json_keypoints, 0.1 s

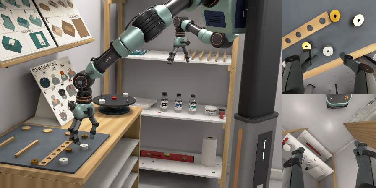R 594 -180 227, 0 0 -100, 0 100 0, 126, tips 0 -75 146, 12 74 147, -12 74 147. L 170 713 51, 0 0 -100, 15 -99 0, 56, tips 0 37 146, 12 -36 147, -12 -36 147. Base. Camera -1066 1407 595, 76 -60 -25, -61 -79 3
{"right": {"points": [593.9, -180.1, 347.2, 593.8, -253.4, 227.3, 593.6, -107.3, 227.1], "thumb": [0.0, -74.9, 145.6], "index": [11.5, 73.6, 146.7], "middle": [-11.5, 73.6, 146.7]}, "left": {"points": [169.9, 714.0, 171.3, 176.1, 676.0, 51.5, 164.5, 750.9, 51.1], "thumb": [0.0, 37.1, 145.6], "index": [11.5, -35.9, 146.7], "middle": [-11.5, -35.6, 146.5]}, "base": [0.0, 0.0, 0.000]}

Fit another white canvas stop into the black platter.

{"right": {"points": [594.4, -180.5, 347.1, 594.1, -253.6, 227.1, 594.0, -107.5, 227.0]}, "left": {"points": [168.0, 714.9, 166.6, 173.9, 677.5, 46.5, 162.2, 752.8, 46.7], "thumb": [0.0, 37.3, 145.6], "index": [11.5, -36.5, 146.5], "middle": [-11.5, -35.7, 146.5]}, "base": [0.1, -0.1, 0.000]}
